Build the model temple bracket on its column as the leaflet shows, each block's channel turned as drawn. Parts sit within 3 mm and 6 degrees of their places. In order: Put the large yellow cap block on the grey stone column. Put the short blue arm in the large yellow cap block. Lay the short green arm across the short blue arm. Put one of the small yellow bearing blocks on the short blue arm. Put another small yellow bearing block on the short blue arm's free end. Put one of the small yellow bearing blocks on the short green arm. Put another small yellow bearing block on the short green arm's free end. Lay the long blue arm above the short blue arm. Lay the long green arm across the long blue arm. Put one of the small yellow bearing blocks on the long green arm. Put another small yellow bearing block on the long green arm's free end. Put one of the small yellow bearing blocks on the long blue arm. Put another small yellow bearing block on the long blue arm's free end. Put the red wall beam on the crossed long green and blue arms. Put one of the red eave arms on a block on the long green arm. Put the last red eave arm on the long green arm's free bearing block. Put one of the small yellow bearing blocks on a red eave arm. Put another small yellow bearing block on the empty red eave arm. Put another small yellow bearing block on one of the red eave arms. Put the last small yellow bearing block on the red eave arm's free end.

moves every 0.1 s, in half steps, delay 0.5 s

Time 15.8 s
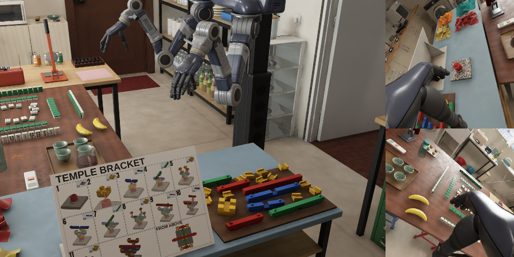C525 R399629747501600500411501455096t515488623i521606624m504606625r487607622l472604602e454644764 L491629603500600500562500579096t515512623i521394624m504394625r487393622l472396602e534646642

B549497539
B545497536
B541497533
B537497529
B533498526
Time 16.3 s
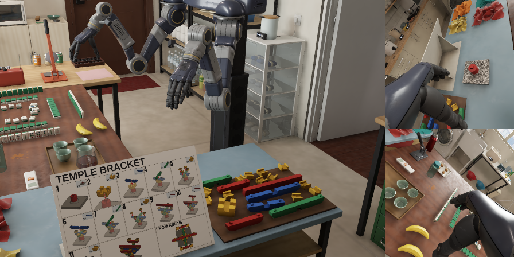C525 R373629708500600500420501440096t515488623i521606624m504606625r487607622l472604602e425644735 L488629582500600500548500588096t515512623i521394624m504394625r487393622l472396602e524646628

B528498522
B523498518
B518498514
B512499510
B506499505
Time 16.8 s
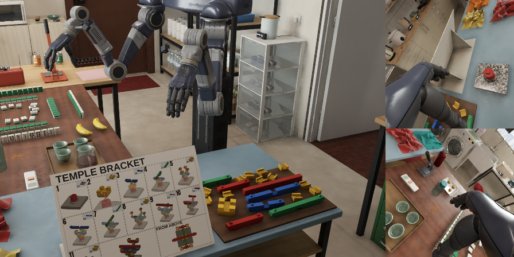C525 R358629677500600500428501431096t515488623i521606624m504606625r487607622l472604602e407644711 L488629566500600500536500593096t515512623i521394624m504394625r487393622l472396602e518646617

hold
hold
hold
hold
hold
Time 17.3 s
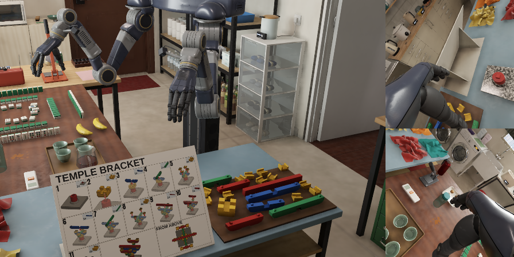C525 R352629662500600501432501427096t515488623i521606624m504606625r487607622l472604602e400644702 L489630559500600500531500595096t515512623i521394624m504394625r487393622l472396602e516646613

hold
Li501500500r500508501l500501501
Li502500500m501500500r500538496l502520507
Li502500500m502500500r502563471l505552498
Lr502553450l507562471
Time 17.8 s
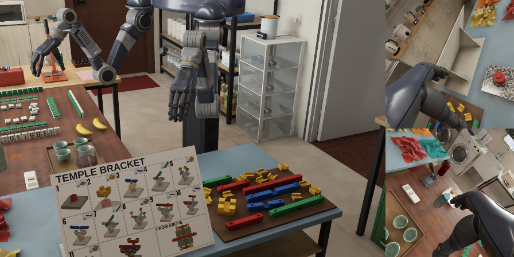C525 R352629662500600500432500427096t515488623i521606624m504606625r487607622l472604602e400644702 L489629559500600500531500595096t515512623i521394624m504394625r487393622l472396602e516646613

Lr502525452l505540452
Lr501504474l502512464
Ll500499483
hold
L510498497t500492501i500511501m500508500r500500499l500500497
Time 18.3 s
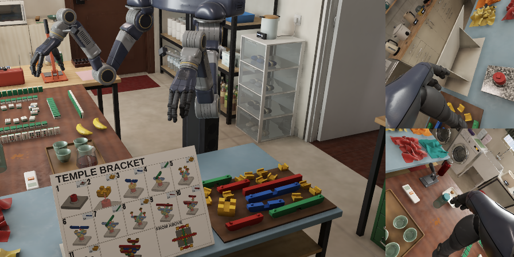C525 R352629662500600500432500427096t515488623i521606624m504606625r487607622l472604602e400644702 L489629559500600500531500595096t515512623i523394624m505394625r488448605l475436607e516646613

L523500487500498500500t500488501i500515501m500512500
L538506473500496500500t500488501i501513500m500512500
L550518465500494500500t500488500i501504500m500512500
L560528458500492500500t500494500i500504500m500505500
L568536452500492500500t500495500m500505500
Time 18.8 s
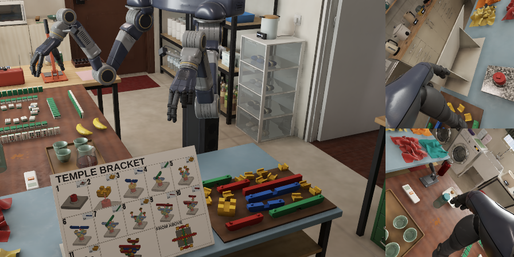C525 R352629662500600500432501427096t515488623i521606624m504606625r487607622l472604602e400644702 L489629559500600500531500595096t515512623i523395624m506394625r490460567l478461561e516646613

L572540447498492501500t500496500i500504500m500502500r500499499
L572546447498492501500t500499500i500501500
L569554451499492498500
L562564454499494498500
L554574460497494499500
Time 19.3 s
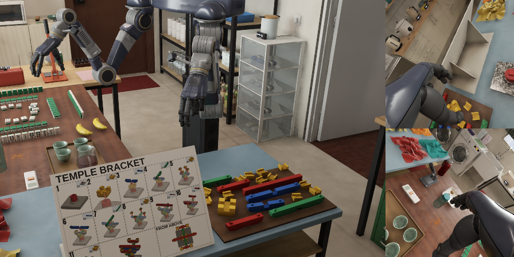C525 R352629662500600500432500427096t515488623i521606624m504606625r487607622l472604602e400644702 L502634550500600501526500597069t515495624i524411625m506411625r490460567l478461560e521647614

L546582467497494499500
L539590475
L529594482498496501500
L521596488
L515594490
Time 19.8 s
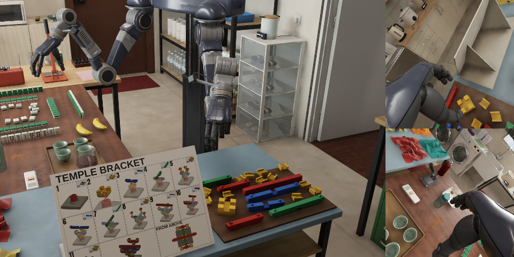C525 R352629662500600500432500427096t515488623i521606624m504606625r487607622l472604602e400644702 L520650536500600501520499598065t515493624i524413625m506413625r490459566l478461560e525650618

L510586493
L505572497499498498500
L501560502
L499548503
L501530502
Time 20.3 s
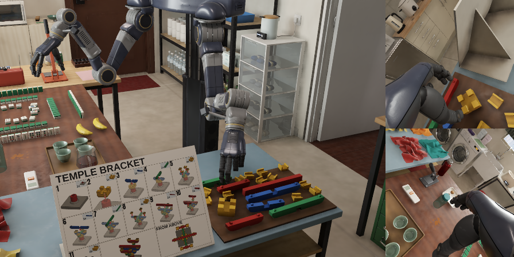C525 R352629662500600500432500427096t515488623i521606624m504606625r487607622l472604602e400644702 L529675529499600500516500599065t515493624i524413625m506413625r490459566l478461560e525654625

L501512502
hold
hold
hold
L499506503
